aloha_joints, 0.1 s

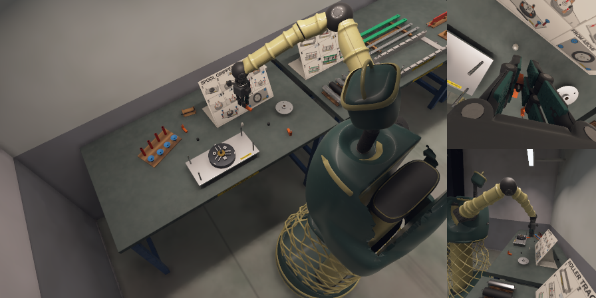R joints 121 20 50 100 -63 -62 50, 742 -18 1041, 0 -2 -100, 21 -98 2, 13. Torso joints 704. Base. Camera -168 656 2289, 49 -27 -83, -61 -79 -11
[2.114, 0.355, 0.881, 1.737, -1.094, -1.082, 0.872, 0.11, 0.704, 0.000, 0.000, 0.000]

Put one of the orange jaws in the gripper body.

[2.107, 0.268, 0.896, 1.703, -1.057, -1.059, 0.983, 0.00, 0.703, 0.000, 0.000, 0.000]
